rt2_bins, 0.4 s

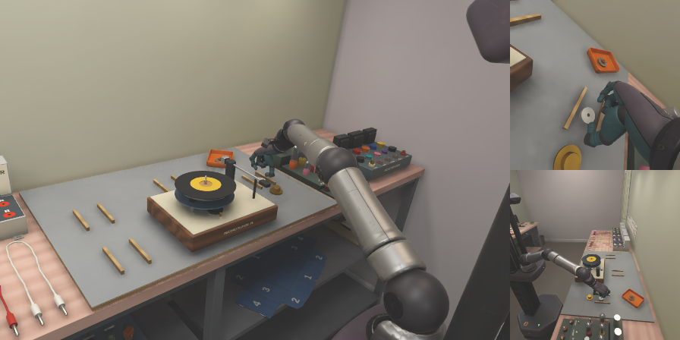R 782 -276 47, 1 0 -100, 100 0 1, 28, tips 16 17 107, 16 77 107, 6 43 74, -10 40 66, -22 39 59. Base. Camera -115 644 637, 65 -64 -41, -66 -74 11

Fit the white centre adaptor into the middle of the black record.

0 128 128 109 129 129 127 180 128 128 128 128 128 128 128 128 128 128 128 128 128 128 128 128 128 128
